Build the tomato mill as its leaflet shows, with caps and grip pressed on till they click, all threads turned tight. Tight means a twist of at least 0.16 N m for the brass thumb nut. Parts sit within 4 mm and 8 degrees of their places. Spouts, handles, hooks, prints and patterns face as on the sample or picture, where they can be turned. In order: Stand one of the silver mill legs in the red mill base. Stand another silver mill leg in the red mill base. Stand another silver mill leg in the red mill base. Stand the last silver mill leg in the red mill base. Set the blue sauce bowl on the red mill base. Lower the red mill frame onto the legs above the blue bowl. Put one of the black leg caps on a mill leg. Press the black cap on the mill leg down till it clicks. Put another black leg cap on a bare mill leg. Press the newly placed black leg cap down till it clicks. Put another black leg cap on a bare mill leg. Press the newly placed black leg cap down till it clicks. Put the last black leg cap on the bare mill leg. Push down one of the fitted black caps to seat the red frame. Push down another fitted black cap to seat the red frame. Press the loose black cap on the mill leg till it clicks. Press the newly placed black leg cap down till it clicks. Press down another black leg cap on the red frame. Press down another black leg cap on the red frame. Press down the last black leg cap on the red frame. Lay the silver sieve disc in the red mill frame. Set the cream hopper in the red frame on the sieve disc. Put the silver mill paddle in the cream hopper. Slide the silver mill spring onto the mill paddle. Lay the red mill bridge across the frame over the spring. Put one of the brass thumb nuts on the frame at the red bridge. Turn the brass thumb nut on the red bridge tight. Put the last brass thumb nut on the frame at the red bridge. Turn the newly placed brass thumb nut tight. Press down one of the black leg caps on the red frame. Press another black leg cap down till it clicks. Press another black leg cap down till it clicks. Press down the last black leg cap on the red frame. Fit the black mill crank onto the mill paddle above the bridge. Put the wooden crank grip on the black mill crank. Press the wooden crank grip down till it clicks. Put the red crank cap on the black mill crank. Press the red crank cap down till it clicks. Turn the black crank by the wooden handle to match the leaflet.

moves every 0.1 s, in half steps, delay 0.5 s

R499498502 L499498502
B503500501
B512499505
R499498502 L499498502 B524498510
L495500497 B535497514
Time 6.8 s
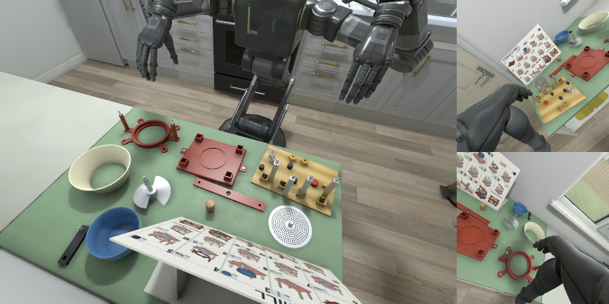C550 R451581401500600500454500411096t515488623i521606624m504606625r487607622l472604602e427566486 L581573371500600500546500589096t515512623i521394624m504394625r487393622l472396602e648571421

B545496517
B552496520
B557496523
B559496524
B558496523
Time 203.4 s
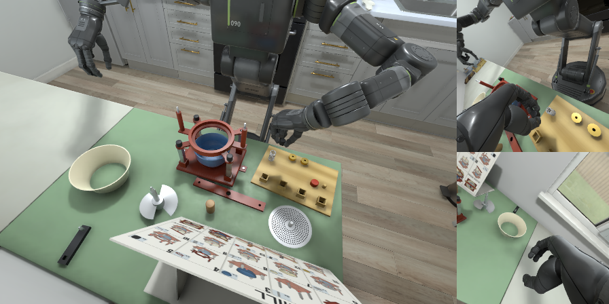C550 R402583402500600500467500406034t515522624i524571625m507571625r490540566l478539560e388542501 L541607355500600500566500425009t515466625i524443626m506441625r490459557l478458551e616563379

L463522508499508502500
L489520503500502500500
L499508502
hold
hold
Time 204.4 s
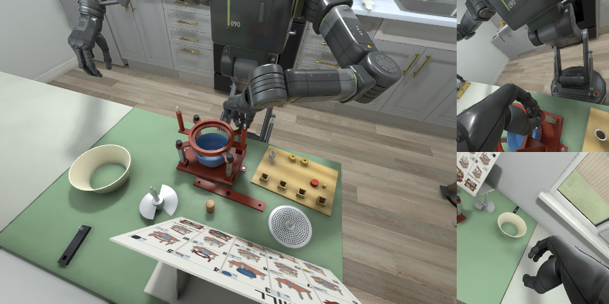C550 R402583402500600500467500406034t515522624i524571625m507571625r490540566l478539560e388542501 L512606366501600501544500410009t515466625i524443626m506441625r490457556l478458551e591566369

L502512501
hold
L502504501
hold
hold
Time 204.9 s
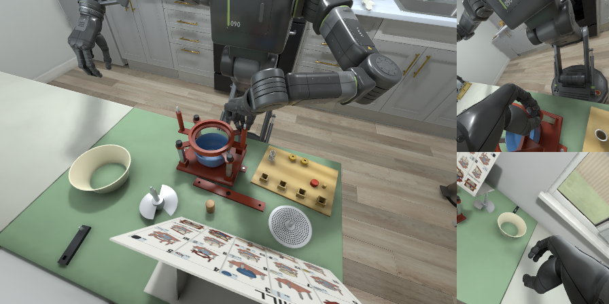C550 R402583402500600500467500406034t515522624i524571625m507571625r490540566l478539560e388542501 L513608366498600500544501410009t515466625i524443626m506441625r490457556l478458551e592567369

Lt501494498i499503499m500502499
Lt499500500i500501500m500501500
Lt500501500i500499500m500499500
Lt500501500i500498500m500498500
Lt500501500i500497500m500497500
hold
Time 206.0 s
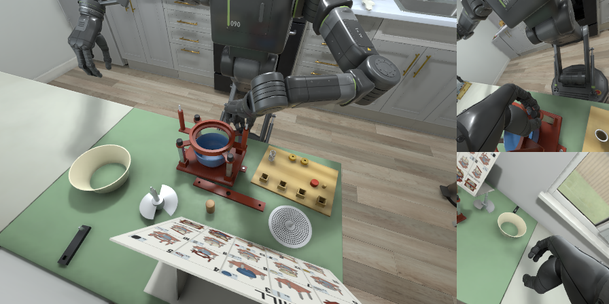C550 R402583402500600500467500406034t515522624i524571625m507571625r490540566l478539560e388542501 L513610367498600500544501410013t515469625i524441626m506441624r490457556l478458551e592568370

L502488501m500501500
Lt500499500i500499500r500501502l500501501
Lr500502506l501502505
Li499499500r500502504l500501504
Lt500499499r500503504l500501503
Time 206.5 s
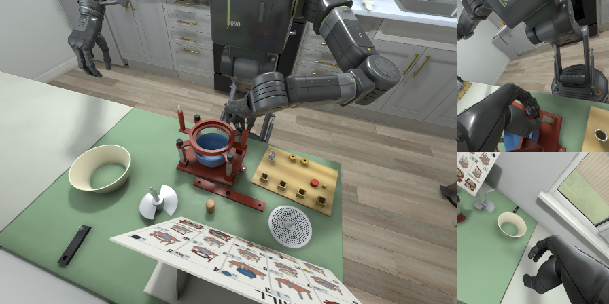C550 R402583402500600500467500406034t515522624i524571625m507571625r490540566l478539560e388542501 L513609366498600500544501410016t515470625i524440626m506438625r490457556l478458551e592568370

Lr500502504l501502503
Ll501502503
L504500500
Lr500499501l500500501
Lr500499501l500499501
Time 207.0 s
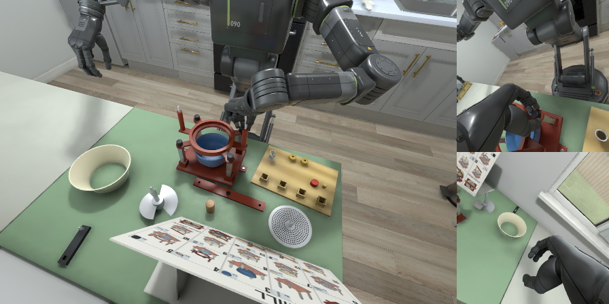C550 R402583402500600500467500406034t515522624i524571625m507571625r490540566l478539560e388542501 L513608366498600500544501410015t515469625i524439626m506438625r490459560l478460554e592567369

Lr500499501
hold
Lr500500501l500500501
Lt500496500i500506499m500505500
hold
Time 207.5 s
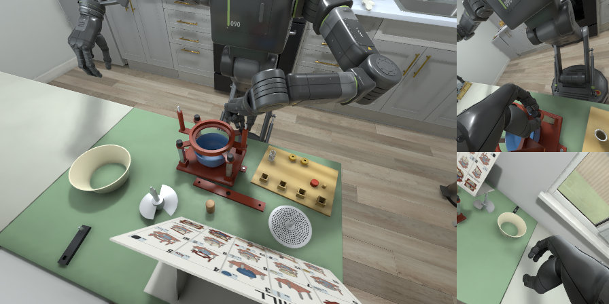C550 R402583402500600500467500406034t515522624i524571625m507571625r490540566l478539560e388542501 L513608366498600500544501410015t515468624i523439626m506438625r490461564l479462558e593567370

Lt500501500i500506500m500505500
Lt501493498i499502499m500502498
Lt502484495i499505498m499504497r500500497l501499498
Lt503477492i498507496m499506496l501499497
Lt502480493r500500497
Li498511496m500509496r500500497l501500498
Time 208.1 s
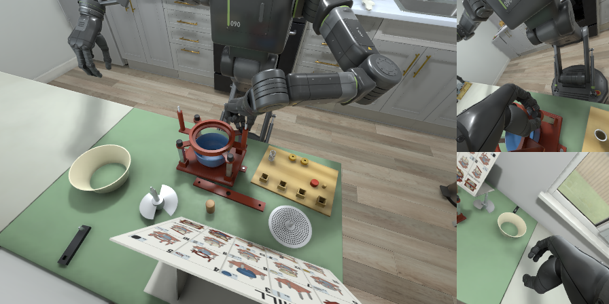C550 R402583402500600500467500406034t515522624i524571625m507571625r490540566l478539560e388542501 L513608366498600500544501410012t515468625i524442626m506441626r490460566l478461559e593567369

Lm500510496r500500497l501500498
Ll500500498
Lr500500497l500500498
Lt502478492i497512496m500511495l500500498
L502502501t503470487i497516494m499515493r500499497l500499498
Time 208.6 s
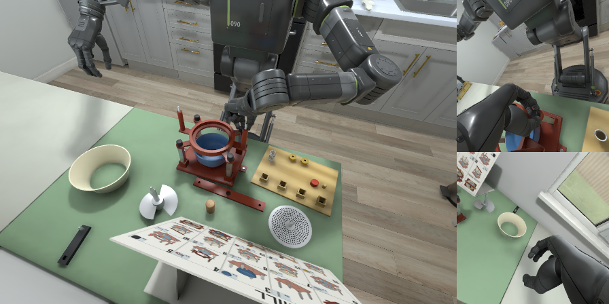C550 R402583402500600500467500406034t515522624i524571625m507571625r490540566l478539560e388542501 L513608366498600500544501410009t515465624i524441625m506441625r490460563l479460557e593567369

L502508501t503469486i497517493m499515492l500499498
L503512502m499516492
L504512500r499499499l500499499
L504512500
L503514499
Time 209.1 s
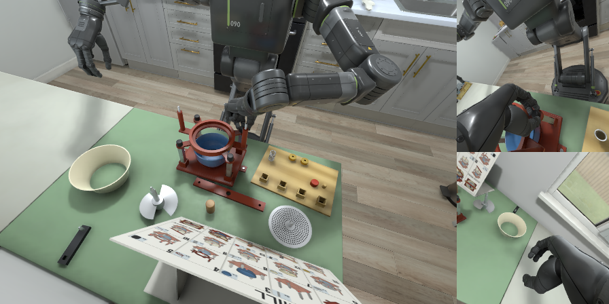C550 R402583402500600500467500406034t515522624i524571625m507571625r490540566l478539560e388542501 L513608366498600500544501410009t515465624i524442626m506441625r490460559l479460553e593567370

Lr500498499l500499499
hold
hold
L503514499t505465481i494517492m500518490e502498501
L504518500t505464480i494518491m500519490
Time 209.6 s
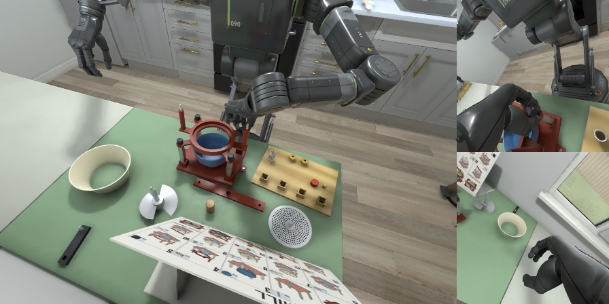C550 R402583402500600500467500406034t515522624i524571625m507571625r490540566l478539560e388542501 L513610367498600500544501410006t515464624i526444625m505441625r490459557l478459552e593568370

hold
L503518499
Lt506463480m501518490
hold
hold
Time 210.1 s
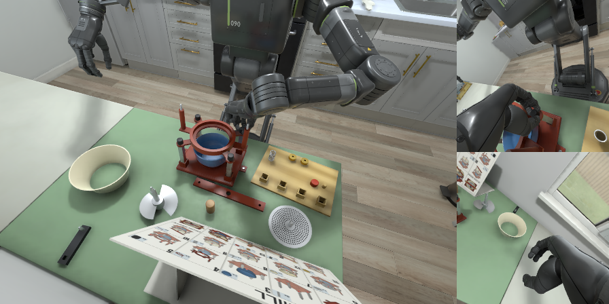C550 R402583402500600500467500406034t515522624i524571625m507571625r490540566l478539560e388542501 L514611367498600500544501410005t515463623i524444625m505442624r490457556l478458551e593568370

L499504497
L498492496
L497484498
L497482501t499470483i497522490m504513493
L499486502t495478488m504512494
